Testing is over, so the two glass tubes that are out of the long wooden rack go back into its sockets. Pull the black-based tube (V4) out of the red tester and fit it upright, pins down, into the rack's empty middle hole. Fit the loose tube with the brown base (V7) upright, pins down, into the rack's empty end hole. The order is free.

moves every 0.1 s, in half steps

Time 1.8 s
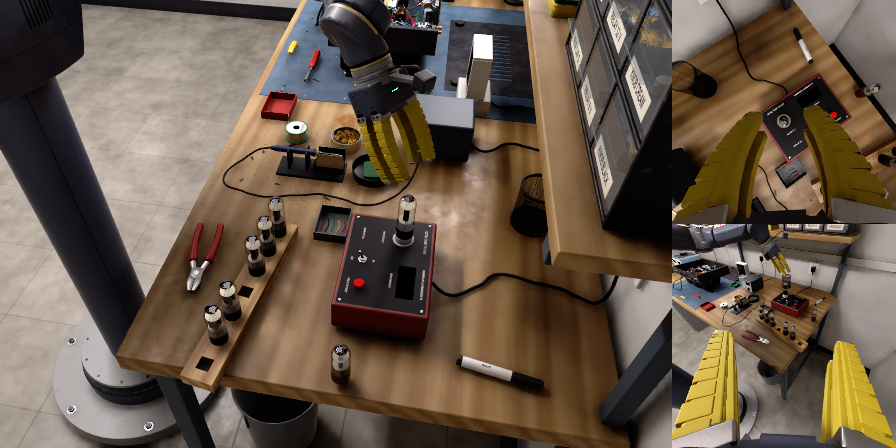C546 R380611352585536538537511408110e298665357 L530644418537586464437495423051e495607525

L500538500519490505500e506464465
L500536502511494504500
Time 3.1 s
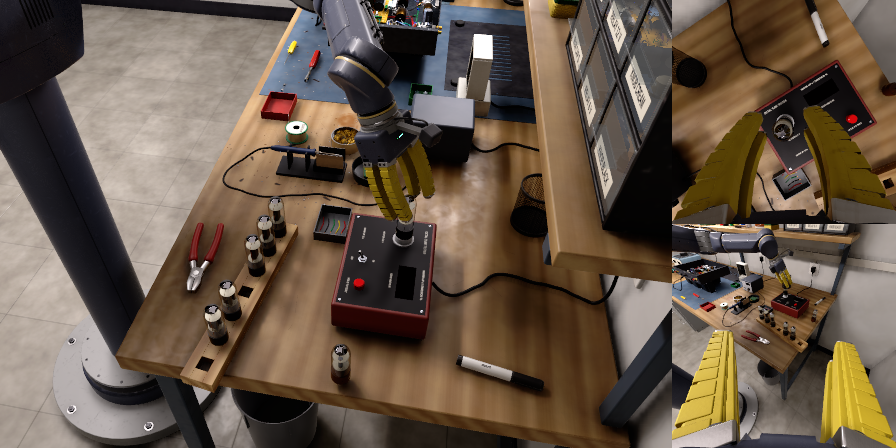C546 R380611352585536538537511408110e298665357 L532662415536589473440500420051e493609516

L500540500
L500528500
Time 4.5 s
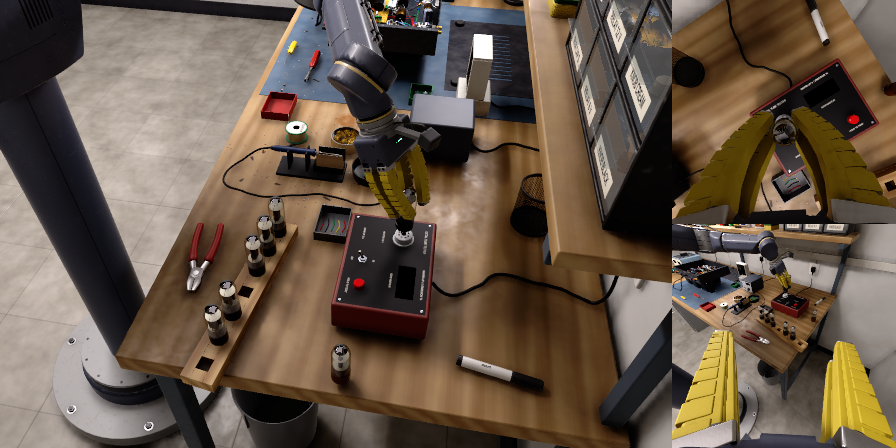C546 R380611352585536538537511408110e298665357 L532662415536589473440500420021e494607516

L502496500
hold
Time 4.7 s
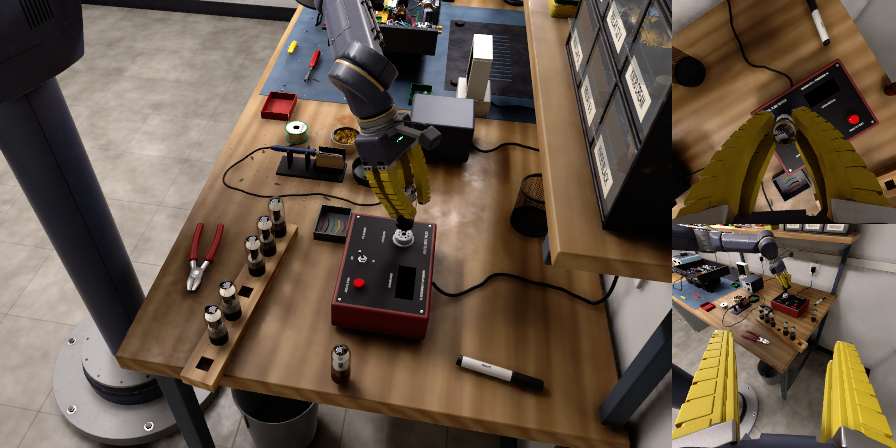C546 R380611352585536538537511408110e298665357 L532661415536589473440500420021e494607516

hold
hold
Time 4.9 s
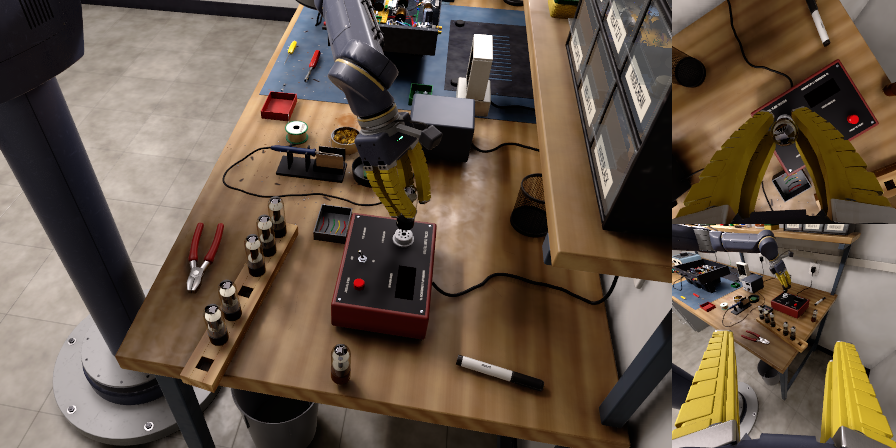C546 R380611352585536538537511408110e298665357 L532661415536589473440500420021e494607516

L492488497500504500500
L481478493500510500500
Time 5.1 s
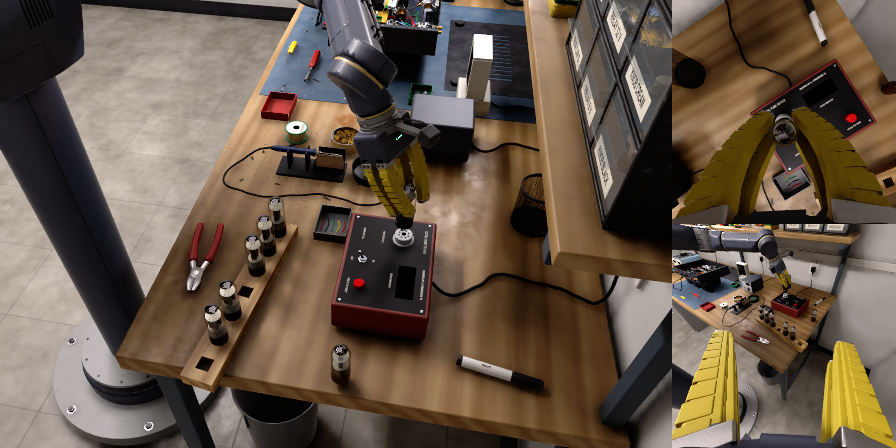C546 R380611352585536538537511408110e298665357 L531659415536589472438500421021e494606516

L455476488500520500500
L430484482500528502500
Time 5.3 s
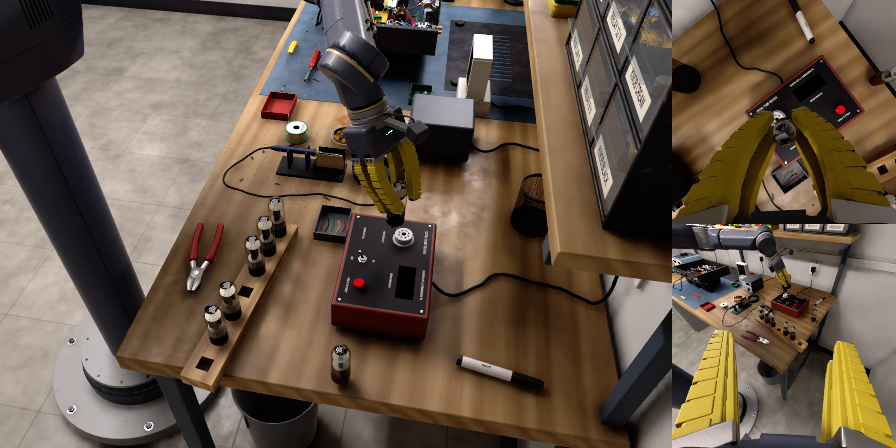C546 R380611352585536538537511408110e298665357 L526657413533589469432500427021e495605517

L417492476498534502500
L413496475498536502500
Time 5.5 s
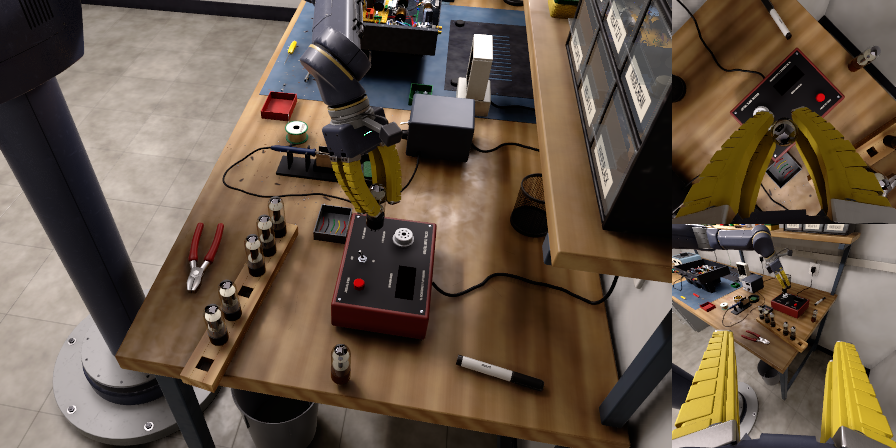C546 R380611352585536538537511408110e298665357 L516656411529589464423499437021e495605518

L411498477498536502500
L413496475500536502500
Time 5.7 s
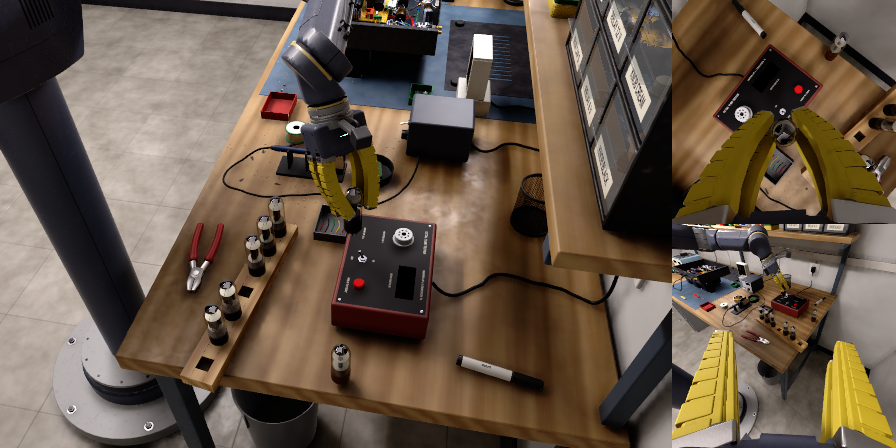C546 R380611352585536538537511408110e298665357 L506656408523589460415499448021e494606518

L415498475499534504500
L415496475497534504500
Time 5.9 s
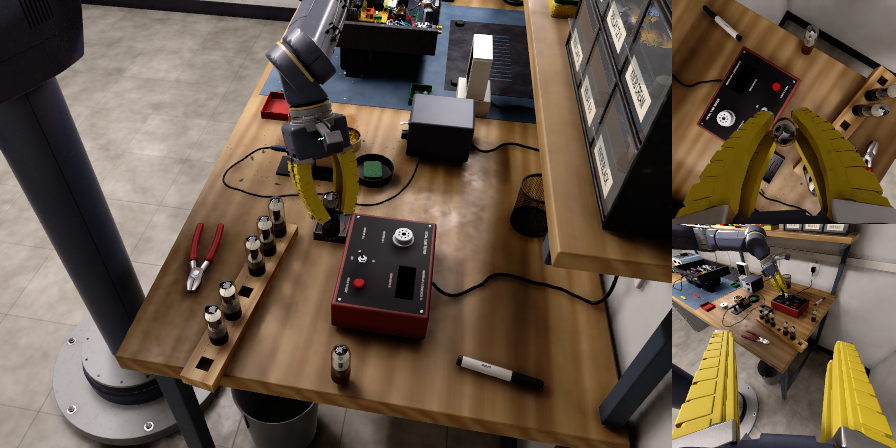C546 R380611352585536538537511408110e298665357 L497656405517589457409498459021e494606517

L413496477498536502500
L413496475498536502500
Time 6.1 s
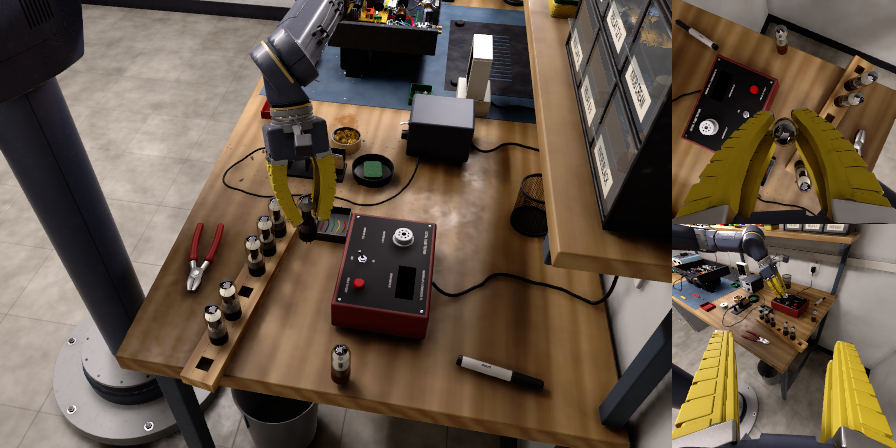C546 R380611352585536538537511408110e298665357 L487655403511588454404497472021e494606515

L413498475498536502500
L415498477500536502500
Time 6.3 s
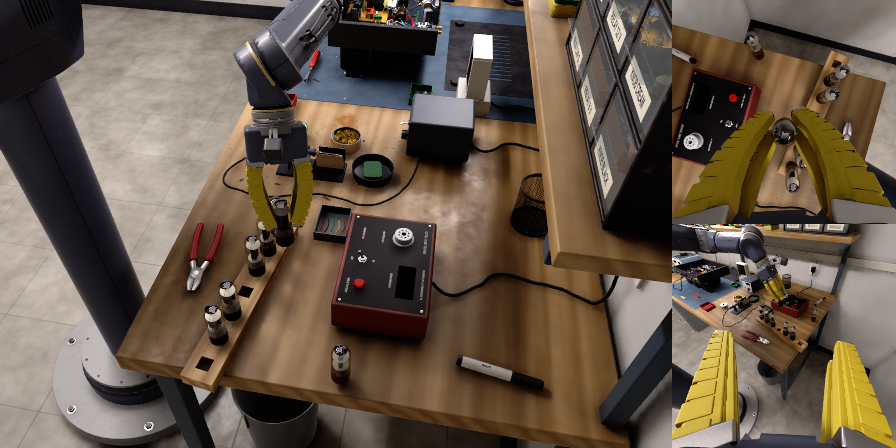C546 R380611352585536538537511408110e298665357 L478655400504588453401497486021e494607513

L415502477500536502500
L419510478498534502500
